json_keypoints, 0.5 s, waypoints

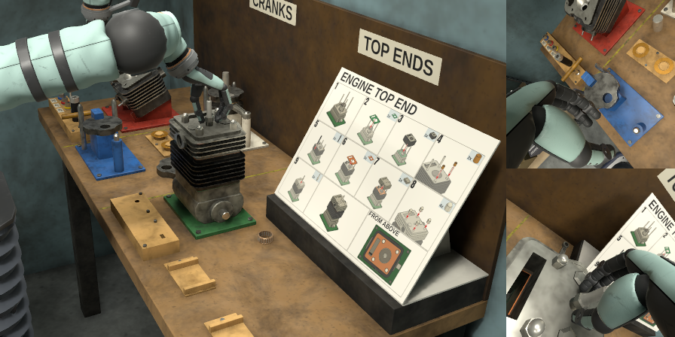R 580 -72 1009, 0 -1 -100, 96 -30 0, 19, tips 10 23 104, 20 55 105, 5 54 104. L 455 230 1047, -1 -42 -91, 0 -91 42, 32, tips 13 -16 105, 20 -61 105, 5 -62 105. Base. Camera 95 -1165 1477, 42 79 -44, 89 -46 2
{"right": {"points": [579.9, -71.4, 1128.7, 560.8, -66.2, 1008.7, 598.3, -77.8, 1008.7], "thumb": [9.9, 22.7, 104.5], "index": [19.6, 55.2, 105.0], "middle": [5.4, 54.0, 103.7]}, "left": {"points": [456.5, 280.9, 1155.7, 455.2, 206.4, 1058.0, 455.2, 254.0, 1035.8], "thumb": [12.8, -16.4, 104.9], "index": [20.3, -61.2, 105.4], "middle": [5.1, -61.8, 105.3]}, "base": [0.0, 0.0, 0.000]}

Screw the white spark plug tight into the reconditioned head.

{"right": {"points": [581.1, -71.9, 1128.6, 563.5, -86.3, 1008.7, 598.3, -58.8, 1008.5], "thumb": [12.9, 20.9, 104.3], "index": [19.6, 57.3, 105.0], "middle": [5.4, 57.8, 104.5]}, "left": {"points": [456.1, 280.1, 1155.9, 455.2, 206.0, 1057.9, 455.3, 253.7, 1035.9], "thumb": [12.4, -16.1, 104.9], "index": [20.5, -61.4, 105.8], "middle": [5.0, -62.1, 105.2]}, "base": [-0.1, -0.1, 0.000]}
